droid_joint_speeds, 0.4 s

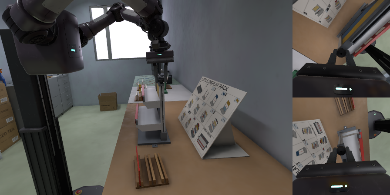R joints 117 24 -118 90 -73 23 75, 534 -121 301, 2 0 -100, -98 19 -2, 28. L joints 123 19 -128 90 -64 30 -77, 535 119 302, 1 1 -100, -81 -59 -1, 28. Torso joints 865. Base. Camera 453 -821 416, 2 96 -26, 100 -3 -5

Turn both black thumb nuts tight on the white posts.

[0.01, 0.00, -0.01, 0.00, 0.02, 0.01, 2.04, 1.00, -0.01, 0.01, 0.02, 0.00, -0.02, -0.01, -2.05, 1.00, -0.001, 0.000, 0.000, 0.000]
